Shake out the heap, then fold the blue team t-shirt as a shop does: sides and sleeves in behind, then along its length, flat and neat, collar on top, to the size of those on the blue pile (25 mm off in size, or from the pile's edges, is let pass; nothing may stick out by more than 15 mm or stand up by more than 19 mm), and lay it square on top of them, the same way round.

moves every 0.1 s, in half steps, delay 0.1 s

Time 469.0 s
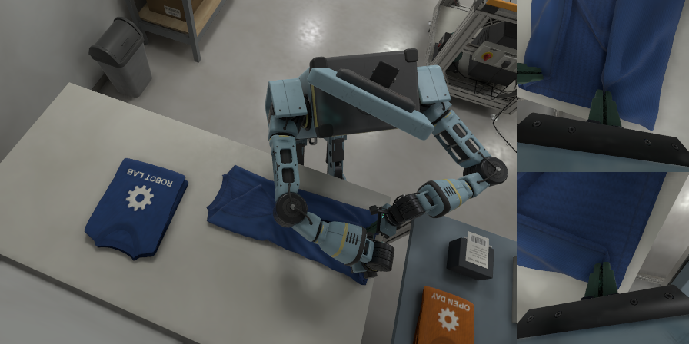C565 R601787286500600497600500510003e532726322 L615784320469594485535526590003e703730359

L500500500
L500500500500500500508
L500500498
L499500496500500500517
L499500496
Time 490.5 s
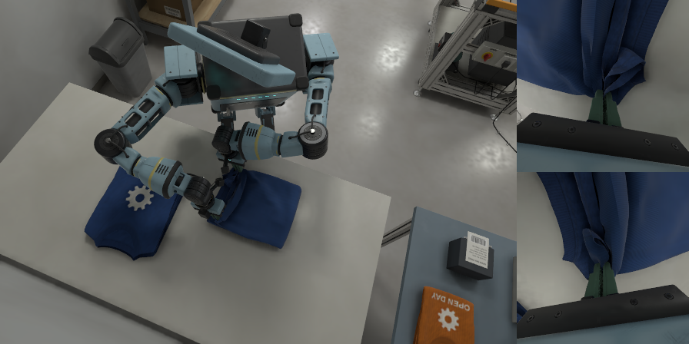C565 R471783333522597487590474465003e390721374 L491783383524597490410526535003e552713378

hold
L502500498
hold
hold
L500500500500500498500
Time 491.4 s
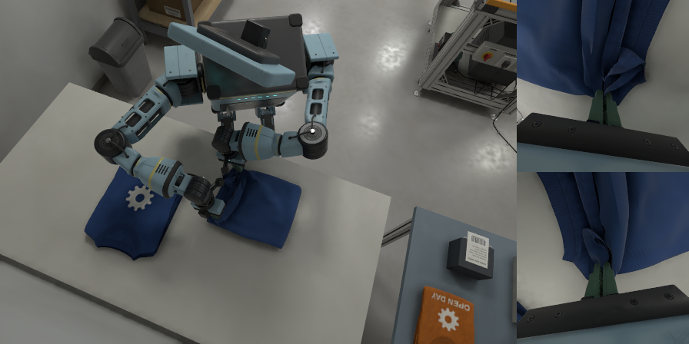C565 R471782333522597487590475465003e390721374 L491783383524597491410526535003e552713378

R509500493 L507500493 B496497500
R509500491 L509500491 B494495500
R512500487 L514500488 B493494500
R516500486 L518500484 B492493500
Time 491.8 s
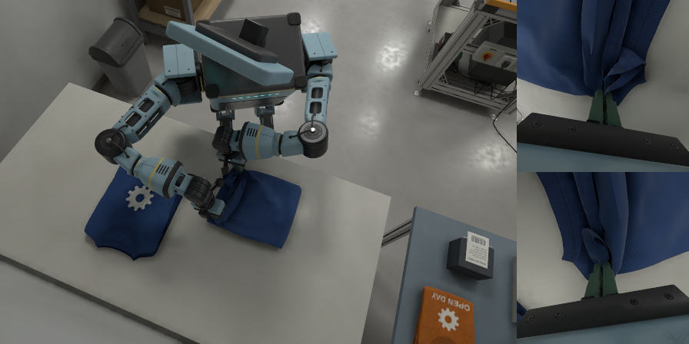C565 R471783333522597487590475465003e390721374 L491783383524597491410526535003e552713379

R520500482 L520500482 B490492500
R523500481 L520500482 B489492500
R521500480 L521500480 B488491500
R523500479 L523500479 B488490500
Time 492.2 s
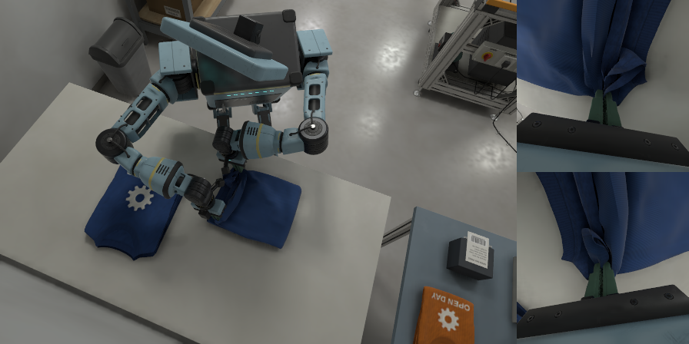C565 R471783333522597488590475465003e391722374 L492782383524597491410526535003e553712382

R523500479 L523500479 B488490500
R523500479 L523500481 B488491500
R523500481 L523500481 B489491500
R520498482 L520500482 B489492500
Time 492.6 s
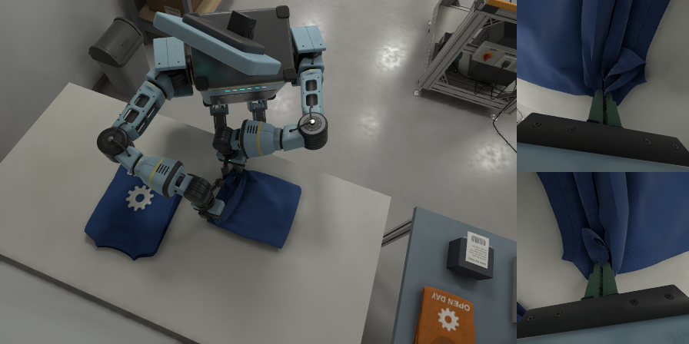C565 R471783333522597488590475465003e391722376 L492782383524597491410526535003e553712386

R518500484 L516502482 B490493500
R514500486 L516500486 B492494500
R513500490 L513500490 B494494500
R509500491 L509500491 B496496500
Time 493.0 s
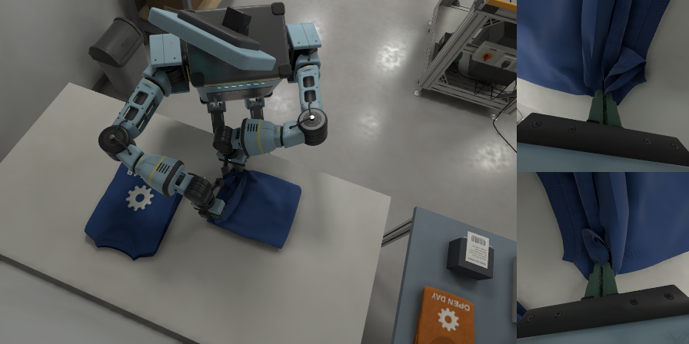C565 R471782333522597488590475465003e392722377 L492782383524597491410526535003e553711390

R505500495 L505500495 B497498500
hold
hold
hold
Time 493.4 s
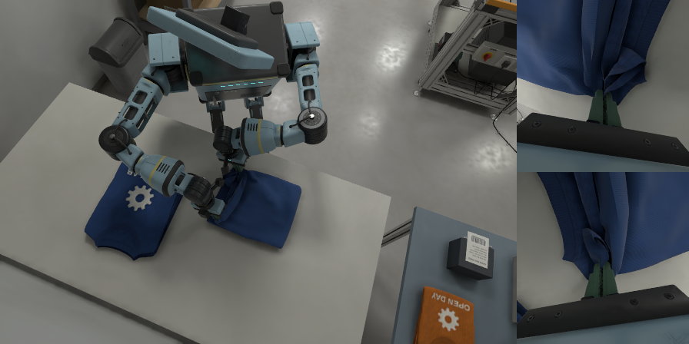C565 R471782333522597487590474465003e392722378 L492782383524597491410526535003e553711391

hold
hold
R500498500 L500498500
R498488500497500494500 L496488501497500494500
R496476501496500487500 L494476501496500487500
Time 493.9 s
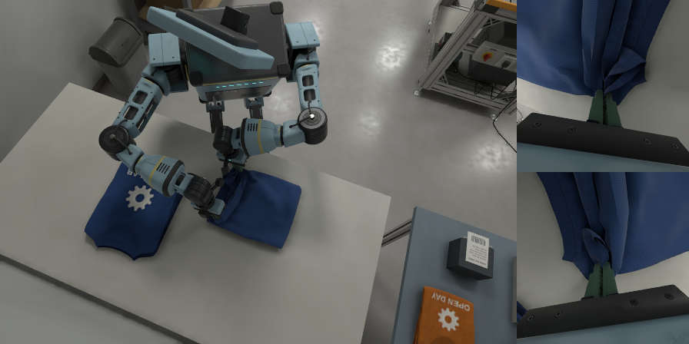C565 R471782333522597488590475465003e392722378 L492782383524597491410526535003e553711391

R492470501494500483500 L490470503494500483500
R494468501494500483500 L492468503494500483500
R496468501494500483500 L496468501494500483500
R498466502494500483500 L498466502492500483500
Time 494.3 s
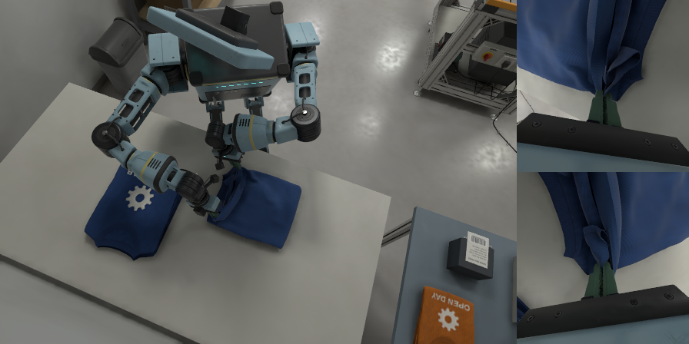C565 R470776333532593483587464466003e386722381 L490776384534593487413537534003e546707391

R500466502494500481500 L498466502492500483500
R500468502494500483500 L498468500494500483500
R498480500495500489500 L500480500497500490500
L500492500499500496500
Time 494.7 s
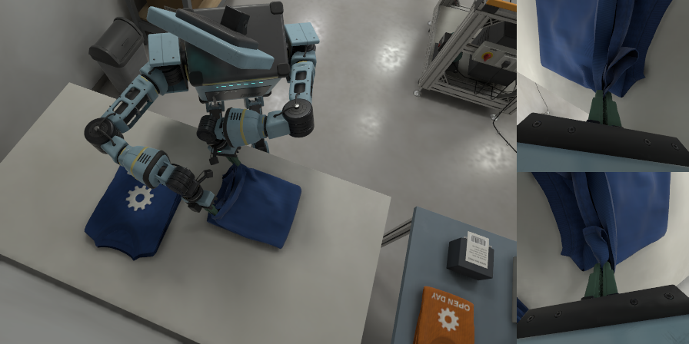C565 R469769333544588479581452468003e379722384 L489769384545587482419549532003e539702392

hold
hold
hold
hold
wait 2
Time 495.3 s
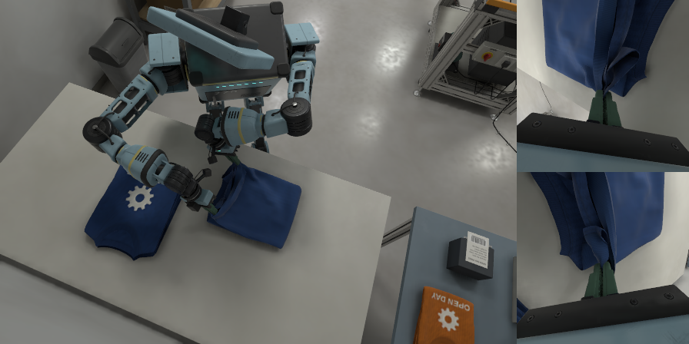C565 R469768333545587478581450468003e379722385 L489768384547587482419550532003e538701393

hold
R497496494 L500496504
R494490487 L499490506
R492488485 L499488508
R492488487 L499488508
R492488487 L499488508
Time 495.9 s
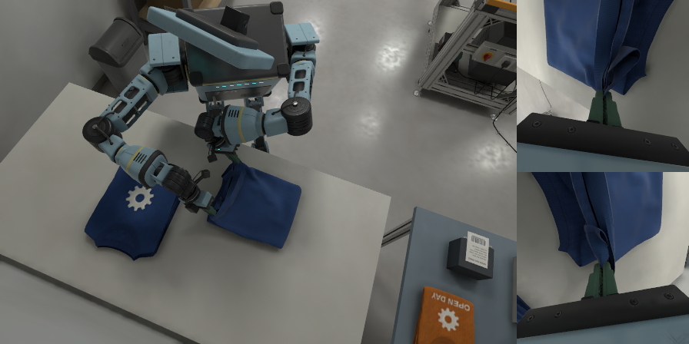C565 R468767331545587479581450468003e379721385 L489767385547587482419550532003e538700393

R492488487 L501490508
R495494491 L501494504
hold
hold
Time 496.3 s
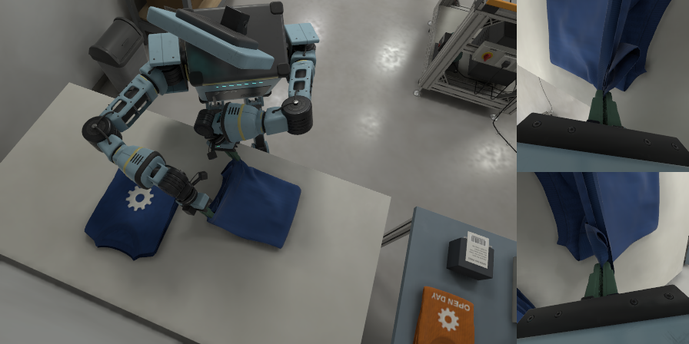C565 R467765329545587479581450468003e379720385 L489765386547587482419550532003e538699393

hold
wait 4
R496518501498500498500 L498518502498500498500e495522495
R492538503499500496500e493510505 L494538501499500496500e486536496
R489548505499500496500e484520512 L494548501499500496500e484546496
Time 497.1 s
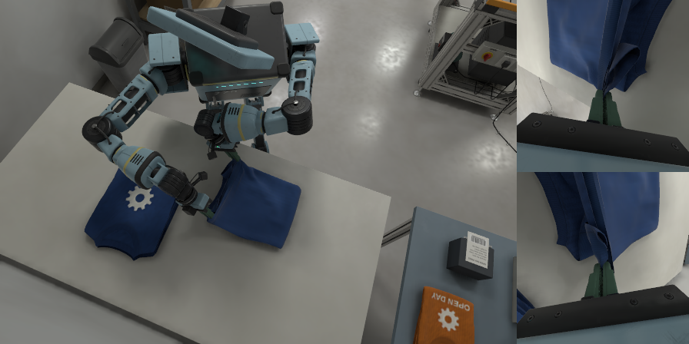C565 R466766329545586478581450469003e378721385 L489766386547586481420551531003e538701393

R489544507499500496500e486522512 L494544503499500496500e488552497
R493536507 L496536501
R497528508500500500500 L496528498500500502500
R499526508 L498526498
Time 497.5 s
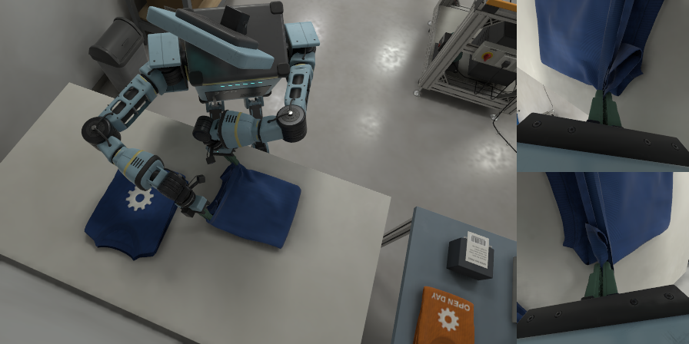C565 R464775330548585478579448469003e376725387 L488775386549585481421553531003e535711392

R499524508502500502500 L498524498502500502500e500502500
R499522508501500504500 L497522496502500502500e500502500
R499522508 L499520496502500502500e498506500
R499514506 L500514498
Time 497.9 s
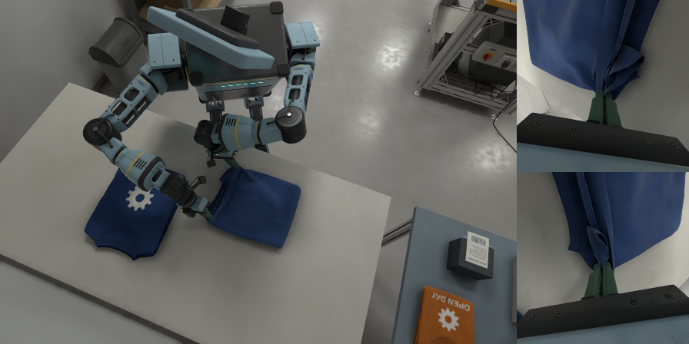C565 R464781332546586478580449468003e376727388 L487780386548586482420551531003e535712392

L500506500500500502500
hold
hold
hold
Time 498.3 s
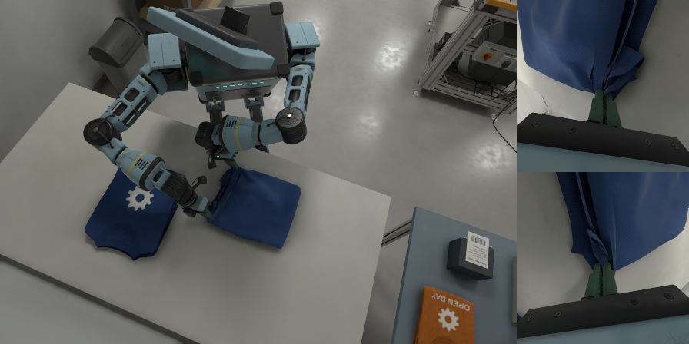C565 R464782333545586478581450469003e376727388 L487782386546587482419550532003e535713392

hold
R496502501503500508510 L496500500503500506510
R494504501506500515514 L492502501504500515514
R494502501506500517500 L492504503506500517500
R490502503506500517500 L491504505506500517500
